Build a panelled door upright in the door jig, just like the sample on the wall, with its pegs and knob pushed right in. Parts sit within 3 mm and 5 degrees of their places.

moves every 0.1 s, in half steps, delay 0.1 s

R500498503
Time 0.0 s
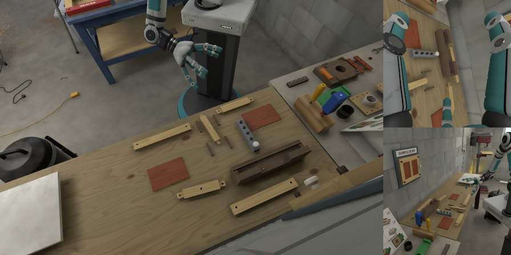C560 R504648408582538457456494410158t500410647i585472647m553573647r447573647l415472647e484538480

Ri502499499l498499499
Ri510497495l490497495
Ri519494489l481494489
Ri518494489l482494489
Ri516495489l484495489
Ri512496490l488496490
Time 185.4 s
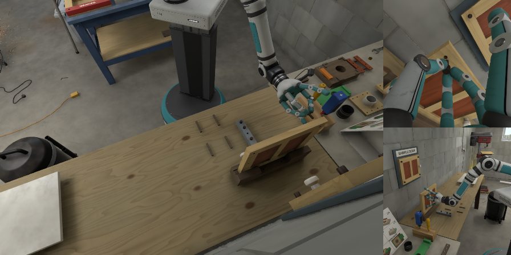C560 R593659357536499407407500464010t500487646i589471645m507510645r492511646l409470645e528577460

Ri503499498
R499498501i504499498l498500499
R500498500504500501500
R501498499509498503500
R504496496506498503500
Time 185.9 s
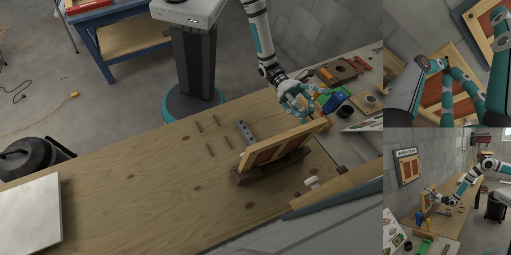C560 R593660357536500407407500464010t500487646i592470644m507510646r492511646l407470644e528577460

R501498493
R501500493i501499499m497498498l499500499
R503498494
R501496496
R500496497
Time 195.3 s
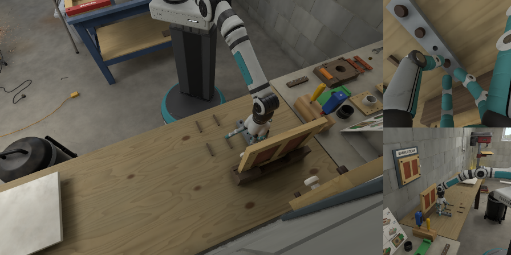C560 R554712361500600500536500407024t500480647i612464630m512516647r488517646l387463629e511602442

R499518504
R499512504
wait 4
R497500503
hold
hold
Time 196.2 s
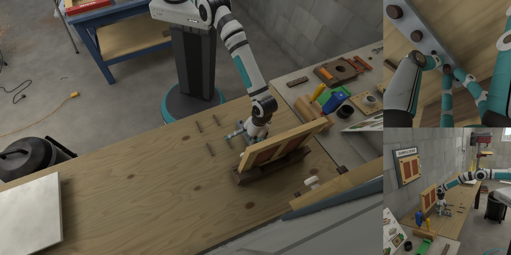C560 R554716362500600500536500407024t500480646i612464630m512516647r488517646l387463629e511606442

Rt500503500m498497500r502498500
R499500504t500505500m497496500r504495500
Rr503496500
Rt500505500m497496500r503496500
Rt500505500m497496500r503496500
Rt500501499m499499499r501499499
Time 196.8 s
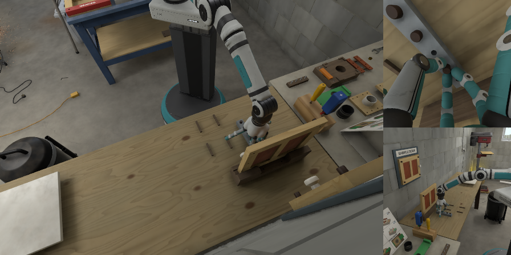C560 R554716362500600500536500407015t500485647i612464630m509512647r491513647l387463629e511606442

Rt500504498i499500500m498497498r502496498l503501503
Rt500507496i496501504m496495496r504494496l506502505
Ri493502506r503495497l506502505
R497494503i493502505r503495497l506502505
R497488503i494502505l506502505
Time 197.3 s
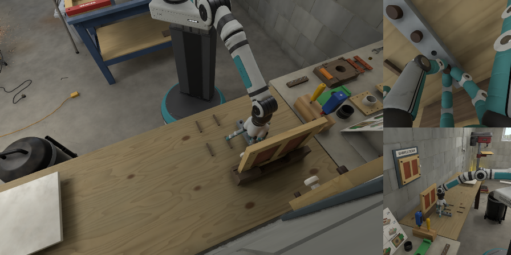C560 R554716362500600500536500407010t500487646i607466635m508510646r492511646l392465634e511606442

R499482504i494502504r504495497l506502505
R499476504i494502504l506502504
R500470503i497501502l506502504
R499470501l506502504
R497476503l507502504
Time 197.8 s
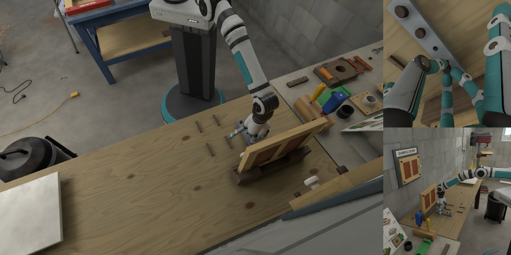C560 R554711362500600500536500407010t500487646i595469643m508510646r492511646l401468640e511602442

hold
R499494504
Rl504501502
Rl504501502
hold
R499496501
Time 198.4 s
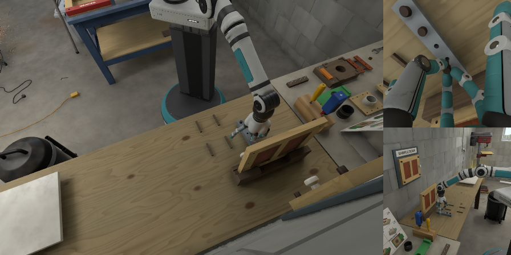C560 R554709362500600500536500407010t500487646i597469642m508510646r492511646l408470644e511599442

R498482496494500497500
R497470489488500495500
R495466479480502489500
R493472472473502485500
R489468471468502484500
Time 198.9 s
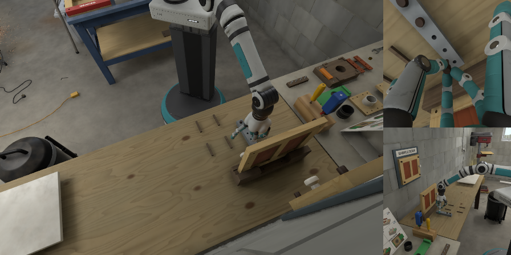C560 R554704358504600492535491407010t500487646i597469642m508510646r492511646l410470645e510591443

R485466475465502484500
R484460479465502484500
R481456485467502486500
R477454487467502486500
R476456488467504486500
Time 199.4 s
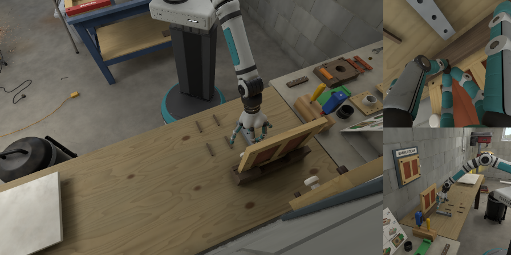C560 R551695350518590461530457415010t500487646i597469642m508510646r492511646l410470645e505573446

R476456488465504484500
R476454488464504486500
R471454487463502487500
R470454486463502487500
R472454483461502486500
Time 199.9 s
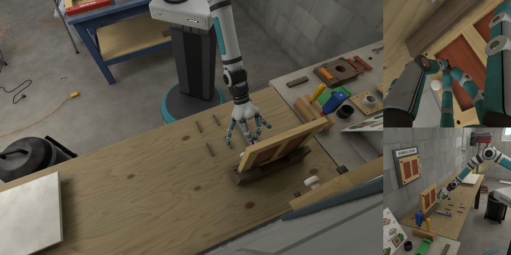C560 R545683346527572436521431431010t500487646i597469642m508510646r492511646l410470645e500562450

R475454483460502487500
R474458484459502489500
R474460484456500489500
R476460488456500489500
R476458491457500487500
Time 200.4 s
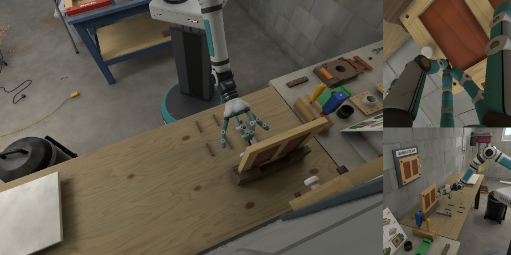C560 R537670339533536413509407465010t500487646i597469642m508510646r493511646l410470645e496562448

R474458498457500487500
R475462501459500489500
R488480489471500493500
R502498477484500496500
R506504484
